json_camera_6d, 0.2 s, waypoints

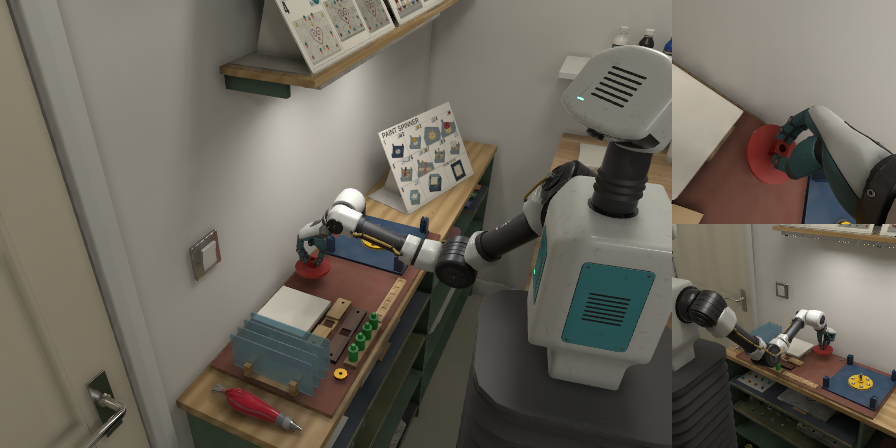R -66 100 1486, 1 84 54, -89 -24 38, 19, tips 15 29 124, 23 63 125, 6 63 125, -10 42 57, -22 41 51. Base. Camera 970, -1 -84 -54
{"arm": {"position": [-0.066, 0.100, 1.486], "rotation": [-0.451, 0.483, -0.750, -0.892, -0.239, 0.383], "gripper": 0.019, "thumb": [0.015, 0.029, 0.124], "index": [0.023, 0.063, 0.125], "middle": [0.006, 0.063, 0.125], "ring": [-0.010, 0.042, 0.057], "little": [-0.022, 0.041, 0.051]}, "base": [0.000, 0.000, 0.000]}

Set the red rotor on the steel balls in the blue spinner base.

{"arm": {"position": [-0.038, 0.072, 1.498], "rotation": [-0.451, 0.482, -0.751, -0.893, -0.237, 0.384], "gripper": 0.004, "thumb": [0.016, 0.045, 0.119], "index": [0.022, 0.056, 0.123], "middle": [0.005, 0.055, 0.122], "ring": [-0.010, 0.042, 0.057], "little": [-0.021, 0.041, 0.051]}, "base": [0.000, 0.000, 0.000]}
